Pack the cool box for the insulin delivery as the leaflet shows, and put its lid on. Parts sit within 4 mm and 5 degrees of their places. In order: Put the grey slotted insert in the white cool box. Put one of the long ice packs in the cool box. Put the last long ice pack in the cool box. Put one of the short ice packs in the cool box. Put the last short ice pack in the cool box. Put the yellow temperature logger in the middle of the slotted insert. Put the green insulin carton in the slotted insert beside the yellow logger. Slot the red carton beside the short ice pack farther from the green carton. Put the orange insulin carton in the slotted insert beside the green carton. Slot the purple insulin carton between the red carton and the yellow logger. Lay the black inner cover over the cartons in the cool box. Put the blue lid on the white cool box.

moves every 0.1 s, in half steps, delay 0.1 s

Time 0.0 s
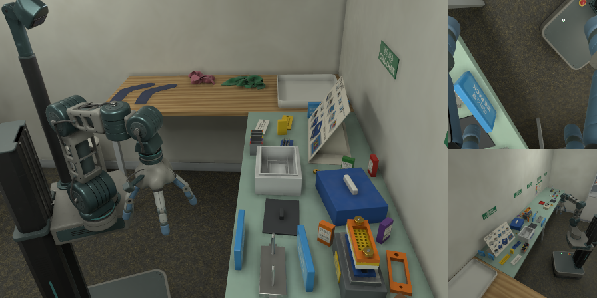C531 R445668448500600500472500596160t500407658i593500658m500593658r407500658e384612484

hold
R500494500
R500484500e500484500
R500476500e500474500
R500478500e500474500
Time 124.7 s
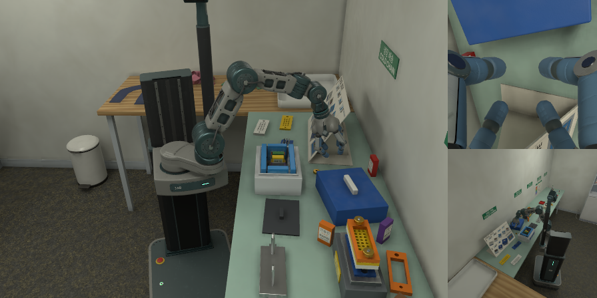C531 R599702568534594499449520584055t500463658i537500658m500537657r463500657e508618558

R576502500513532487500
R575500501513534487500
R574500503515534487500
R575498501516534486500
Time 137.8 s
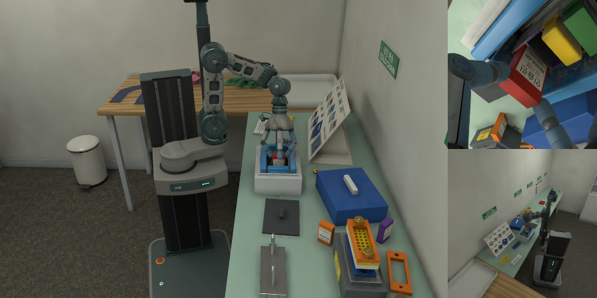C531 R542700561496594465599501490042t500469657i614500645m500531657r386500644e483608588

R500502500514500498500
R499504497514500498500
R499504497513500497500
R499502497512500499500
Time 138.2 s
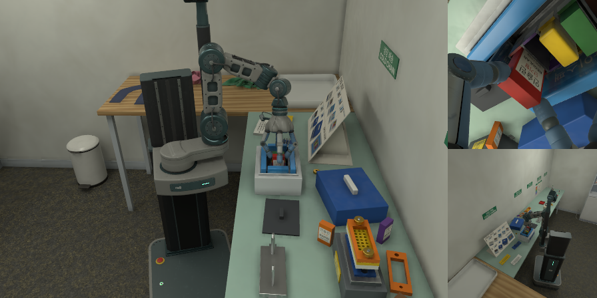C531 R542700561497597474599501490042t500469657i614500645m500531657r386500644e481608586

R498502499513500500500
R499502497514500498500
R499504497514500498500
R499504497513500497500
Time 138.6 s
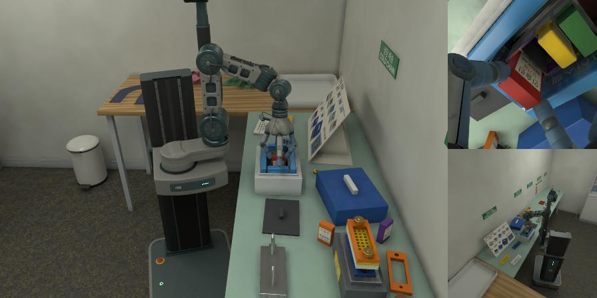C531 R542701560497598483599501490043t500469657i614500645m500531657r386500644e479608584

R499504497512500499500
R499502497513500500500
R499502497514500498500
R498504499513500497500
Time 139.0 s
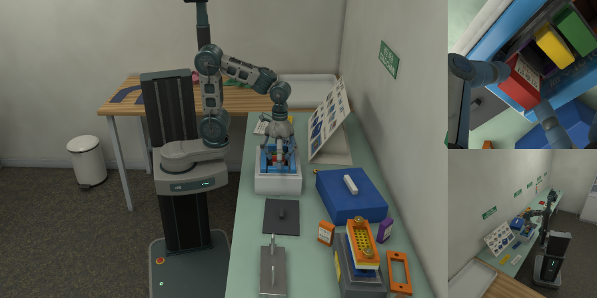C531 R542702560498600492599501490043t500469657i614500645m500531657r386500644e479608581

R498506499512500499500
R500514500509500500500
R501524498
R500530500503500499500
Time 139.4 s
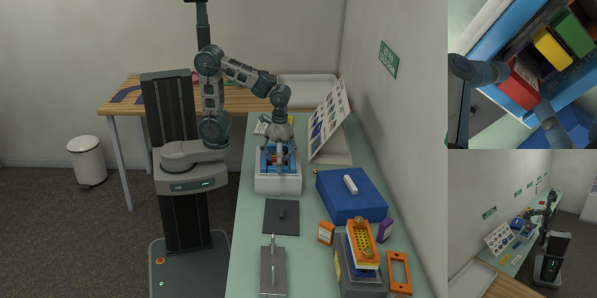C531 R542704560499600500599501490043t500469657i614500645m500531657r386500644e480608579

R500528500
R498518499
hold
hold
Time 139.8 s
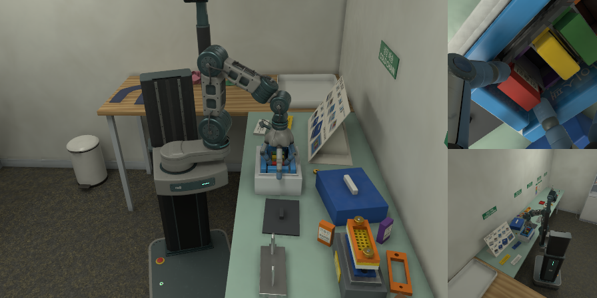C531 R542709560499600501599501490042t500469657i614500645m500531657r386500644e482608578

Rt500494500i505500497m500503500r498500500
Rt500491500m500505500
Rt500488499m500506500r498500499
Rt500489500i504500497m500506500r495500497
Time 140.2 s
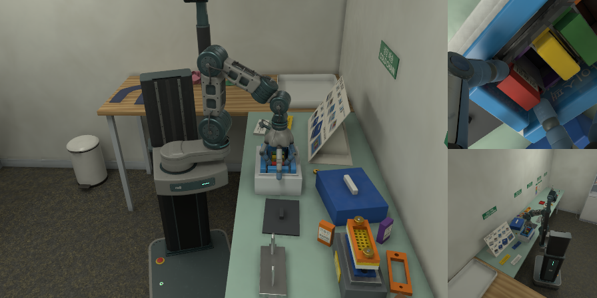C531 R542709560500600501599501490047t500466657i617500643m500532657r384500644e482608578

Rt500489501m500507501r495500496
Rt500491504i503500498m500508502
Rt500495504m500507503r498500498
Rt500500503m500506502
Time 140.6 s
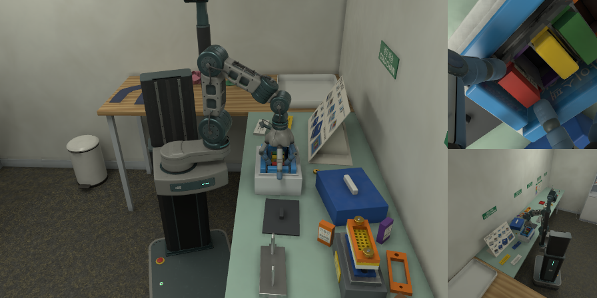C531 R542709560500600501600500490050t500463656i621500640m500532656r379500640e482608578

Rt500500504m500504503
Rt500500503
Rt500499501m500502502
Rt500498498m500502501
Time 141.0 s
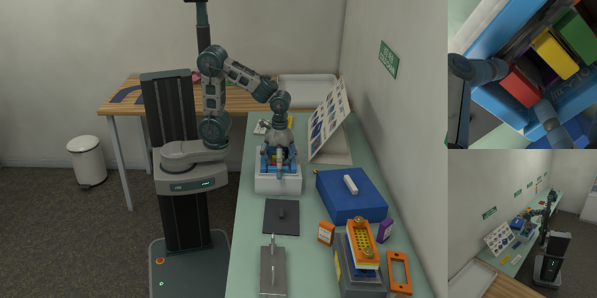C531 R542709560499600501600501490048t500466660i622500639m500533657r378500639e482608578

Rt500495497
R500496500t500493497m500502500
R500484500t500493497m500502499
R498470499m500503498
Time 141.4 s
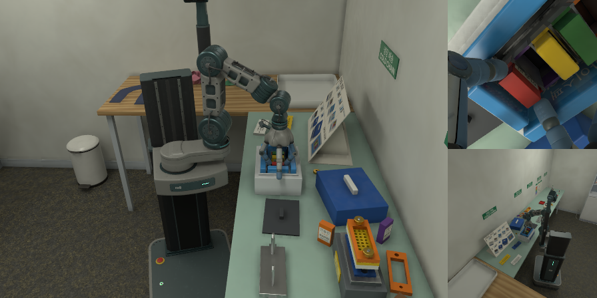C531 R542709560500600501599500490049t500464656i622500639m500533658r378500639e482608578

R498458499t500499500m500500499
R500464500t500504502
R500482500t500505502m500499501
R500496500t500504502m500500501
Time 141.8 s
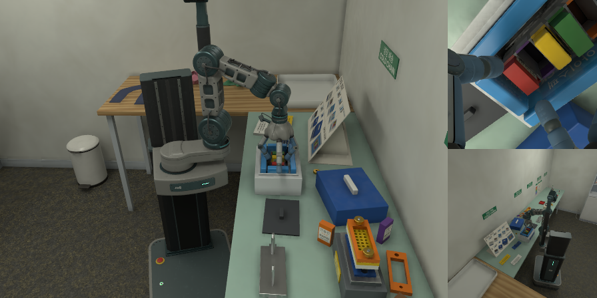C531 R542701560500600501599500490055t500461656i622500639m500534656r378500639e478608579

hold
hold
R509494473500506500500t500498500i470500517m500503500r529500517
R519488443500514500500i459500518r540500518e528500485
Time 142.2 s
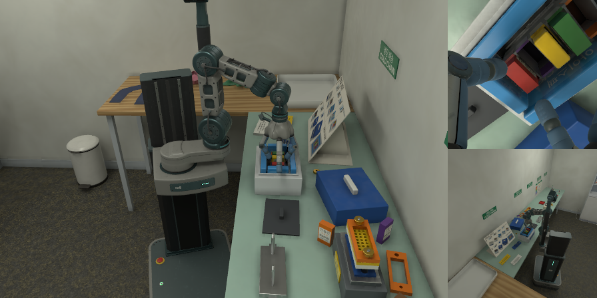C531 R542701560499600501599501490051t500465658i622500639m500535657r378500639e478608579

R526488417500520500500r536500514
R528492407498522499500i478500505r523500505
R530494399498524499500i485500501r515500501
R534498396498526499500i487500500r513500500
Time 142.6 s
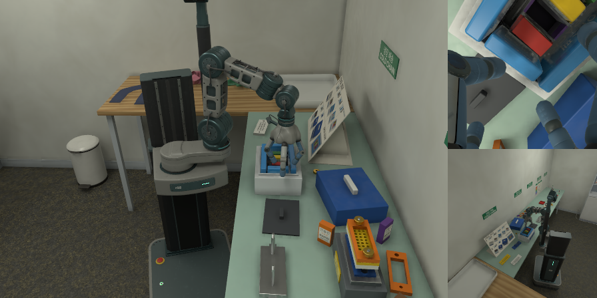C531 R547699545499600501597501477056t500463658i583500657m500537657r417500657e486608573

R533502398498526499500i488500500r512500500
R533502398498524499500i488500500r513500500
R531502397500524500500i488500500r513500500
R534504396500524500500i488500500r512500500
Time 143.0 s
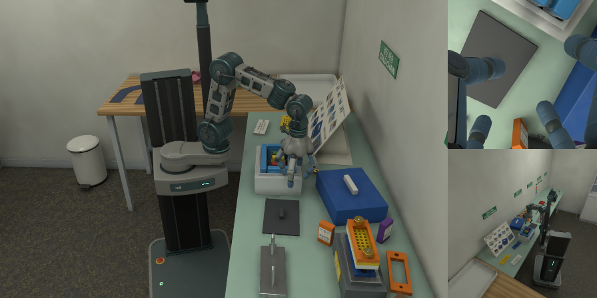C531 R554699523499600500592501460056t500462658i568500657m500537657r432500657e496611559

R534506396498524499500i488500500r512500500
R533508398496522498500i488500500r512500500
R531508401498522499500i488500500r512500500
R529508405499520497500i488500500r512500500
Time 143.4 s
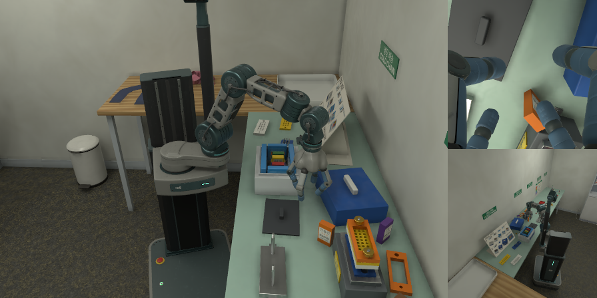C531 R560700501499600500583501445056t500462658i554500658m500537657r447500657e506617544

R526508417499518497500i488500500r512500500
R519506434499516497500t500503499i497500499m500496499r503500499
R511504463t500508497i491500497m500488496r508500497
R504502488498502499500t500501500i497500500m500498500r502500500
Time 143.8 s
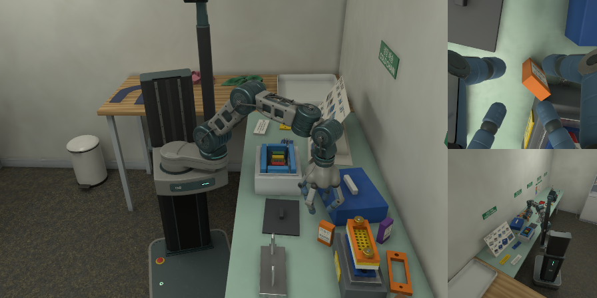C531 R566701483499600501575501433055t500463657i542500657m500537657r459500657e512626530

Rt500503500i491500499m500495499r508500499
Rt500495501i499500501m500507502r500500501
R500500500t500496501r500500501
R508510493
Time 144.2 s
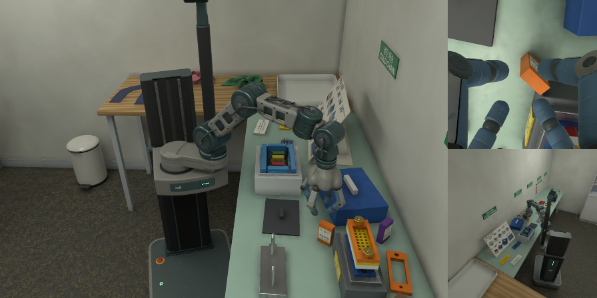C531 R566702482499600500574500433046t500466657i535500656m500531656r465500656e513627529

R522528482r499500501
R530546475
R528552480501502498500
R517550488
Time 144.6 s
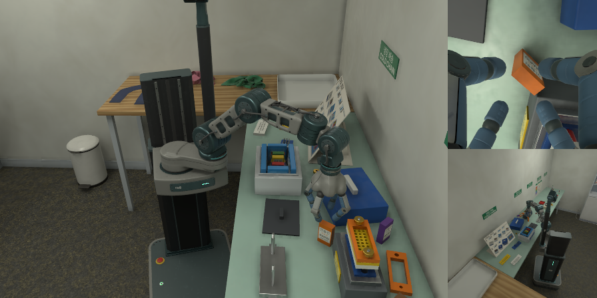C531 R570707479499600500574501433055t500463658i537500657m500537657r463500657e516632525

R507544495
R503530499
R499512502
R499502502
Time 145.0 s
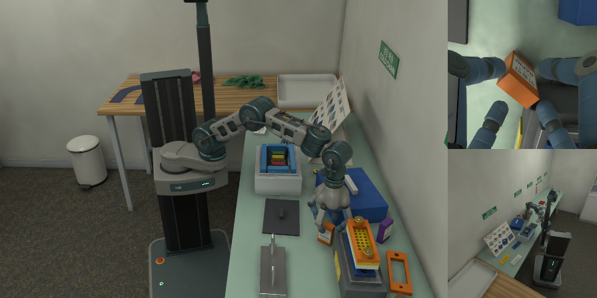C531 R573716477500600500574500432055t500463658i537500657m500537657r463500658e519636522

hold
hold
Rt500505500i496500500m500495500r505500500
hold
Rt500506500r505500500
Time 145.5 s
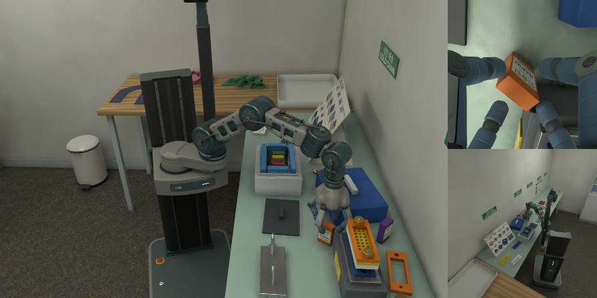C531 R573717477500600500574500432054t500464658i536500657m500536657r463500658e519636523

Rt500504500i496500501m500496500r505500500
Rt500501500
Rt500503499i497500499m500495499r504500499
Rt500507497i493500496m500490496r508500496
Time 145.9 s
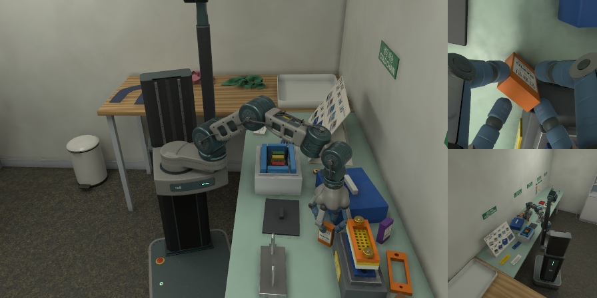C531 R573716477500600500574500432045t500468658i531500658m500532658r470500657e518636523

Rt500510496i490500495m500487495r511500495
R498494499
R498482499t500510497i493500498m500486495r507500498
R500468500m500485494r505500498e500498509
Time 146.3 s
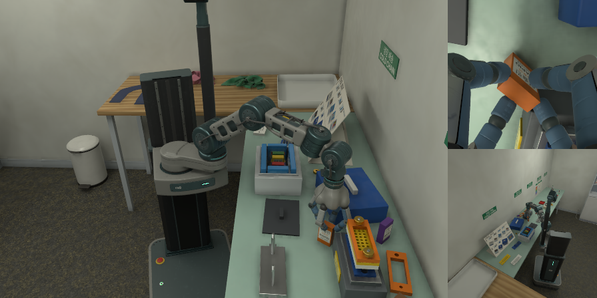C531 R572716477500600500574500432043t500470657i522500653m500531657r477500654e518636523

R500458500i498500500
R500454504t500509497m500486495
R497450505500498500500t500508497i502500501m500487496r504500499
R497460505t500507497i503500501m500489496r502500499
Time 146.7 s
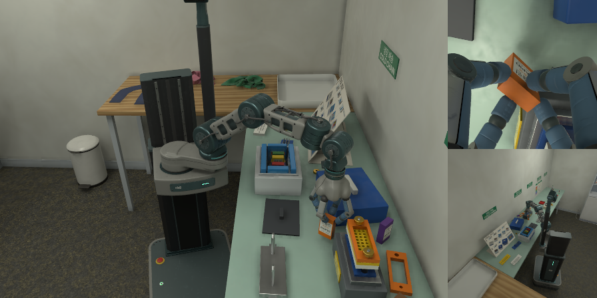C531 R572707478500600500574500432042t500470657i519500653m500531657r477500655e518634524

R500480504i503500501
R499496502t500506498i503500501m500490496r501500499
Rt500507498i501500500m501488496r503500499
Rt500508498i498500500m501486495r505500499
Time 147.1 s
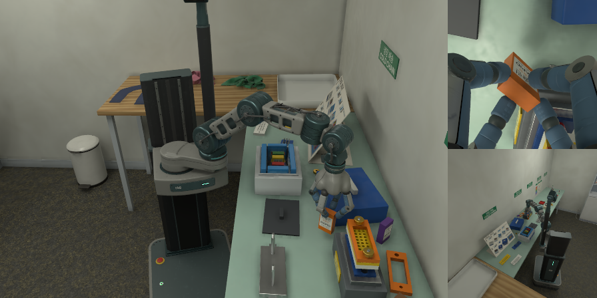C531 R572703478500600500574500433043t500470657i522500654m500531657r476500655e517633525

Ri506500502r498500499
Ri506500502
R500500500i506500502r494500502
Ri506500502r494500502
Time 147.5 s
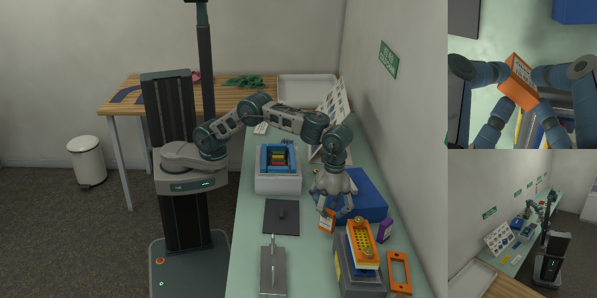C531 R572703478500600500574500433043t500470658i527500655m500531657r475500654e517633525

Ri506500502r494500502
Ri506500502r494500502
Ri506500502r494500502
Ri506500502r494500502
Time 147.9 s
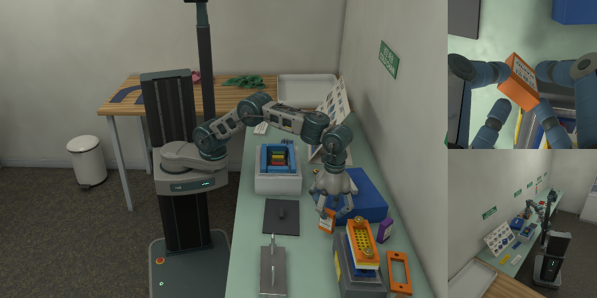C531 R572703478500600500574500433043t500470658i533500658m500531657r468500657e517633525

Ri506500502r494500502
Ri506500501r494500501
Ri506500501r494500501
Ri506500501r494500501
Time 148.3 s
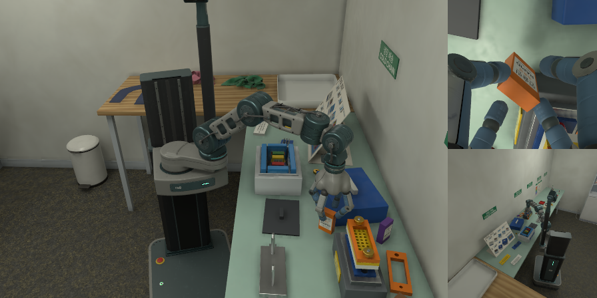C531 R572703478500600500574500433043t500470658i540500660m500531657r461500659e517633525

hold
hold
R492484530500494500500i514500501r486500501
R486468560500490500500
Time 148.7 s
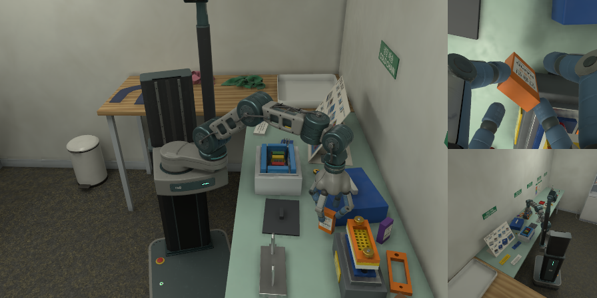C531 R572703479500600500574500433043t500470658i545500660m500531657r456500660e517633525

R481454589498486499500i514500500r486500500
R477454600499484502500i514500500r486500500
R475458608501482503500i514500499r486500499
R474462612502482501500i514500499r486500499
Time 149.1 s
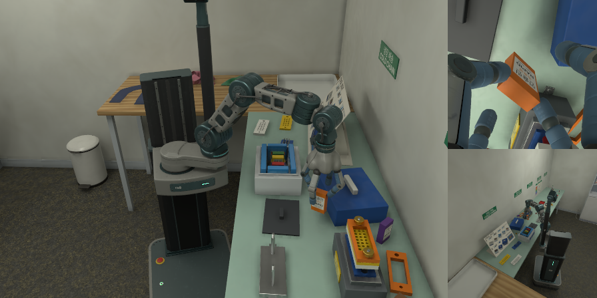C531 R568694498500600499581499442043t500470658i562500661m500531657r438500661e511622538

R473466614502482501500
R473468614502482501500
R472470616502482501500e454474580
R472472616500482500500
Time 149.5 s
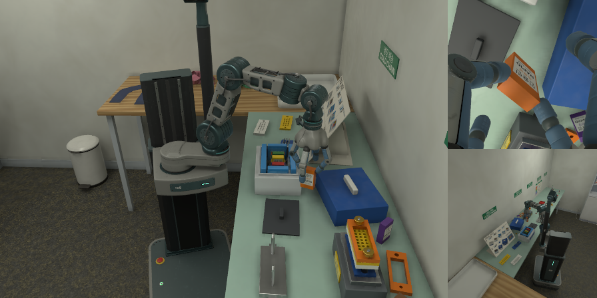C531 R563687521501600500588499453043t500470658i573500660m500531657r427500660e501613555

R471476617499480502500
R470480615501480503500
R470486615502482501500
R469490616502482501500
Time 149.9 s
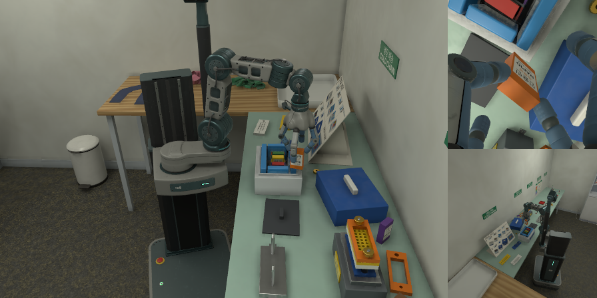C531 R556683546501600500594499466043t500470658i574500660m500531657r427500660e490609570

R467496616502480501500
R468502614502480501500
R470506610502480501500
R473508605502482501500e468502538
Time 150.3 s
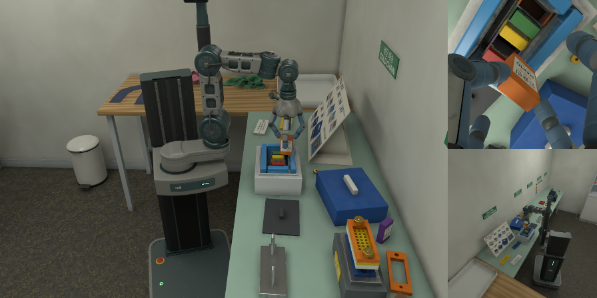C531 R550682570501600500598499479043t500470658i574500660m500531657r427500660e479608580

R476508589500484500500
R482508569500488500500
R490504538
R498502513502498501500
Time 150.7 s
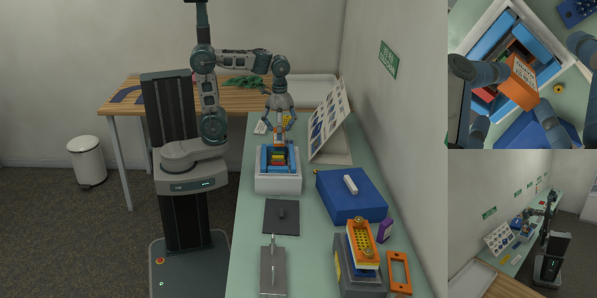C531 R545684588501600500599499490043t500470658i574500660m500531657r427500660e473608587

hold
hold
hold
Ri508500498r493500499
